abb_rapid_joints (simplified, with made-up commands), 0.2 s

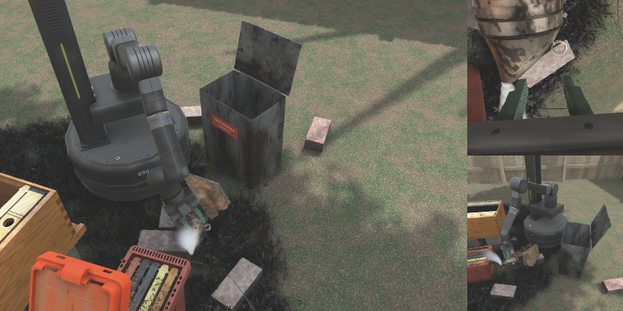R joints 89 78 58 45 28 -39, 100 -675 266, 34 -37 -87, 94 11 32, 45. Torso joints 71. Camera -116 -1586 1471, 27 67 -69, 92 -40 -2
MoveAbsJ [88.9,78.3,57.8,45.0,27.8,-39.1], v10, fine, tool0;
g_MoveTo 44.5;
Set_torso [70.8];

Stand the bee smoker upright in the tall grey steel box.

MoveAbsJ [86.6,75.1,65.7,48.0,25.7,-42.4], v300, fine, tool0;
g_MoveTo 61.0;
